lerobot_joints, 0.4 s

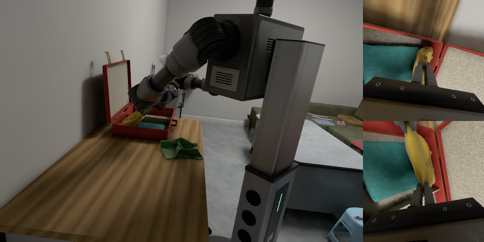R joints 48 -6 -9 45 -62 -47 -65, 675 26 132, 25 62 -74, 56 53 64, 7. L joints 48 9 -79 86 36 -113 165, 580 123 132, 42 47 -77, 55 54 63, 7. Torso joints 850. Base. Camera -463 867 520, 67 -67 -31, -68 -73 10
{"right_j1.pos": 47.9, "right_j2.pos": -5.7, "right_j3.pos": -9.0, "right_j4.pos": 45.2, "right_j5.pos": -62.2, "right_j6.pos": -47.1, "right_j7.pos": -65.3, "right_grip.pos": 6, "left_j1.pos": 47.9, "left_j2.pos": 9.3, "left_j3.pos": -79.4, "left_j4.pos": 85.7, "left_j5.pos": 35.7, "left_j6.pos": -112.6, "left_j7.pos": 164.9, "left_grip.pos": 6, "t1.pos": 849.9, "forward.pos": 0.0, "left.pos": 0.0, "turn_left.pos": 0.0}

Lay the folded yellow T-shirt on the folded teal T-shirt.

{"right_j1.pos": 46.7, "right_j2.pos": -4.6, "right_j3.pos": -9.0, "right_j4.pos": 45.4, "right_j5.pos": -65.2, "right_j6.pos": -48.9, "right_j7.pos": -63.0, "right_grip.pos": 5, "left_j1.pos": 45.2, "left_j2.pos": 7.0, "left_j3.pos": -77.8, "left_j4.pos": 83.9, "left_j5.pos": 36.4, "left_j6.pos": -112.5, "left_j7.pos": 164.1, "left_grip.pos": 5, "t1.pos": 849.8, "forward.pos": 0.0, "left.pos": 0.0, "turn_left.pos": 0.0}
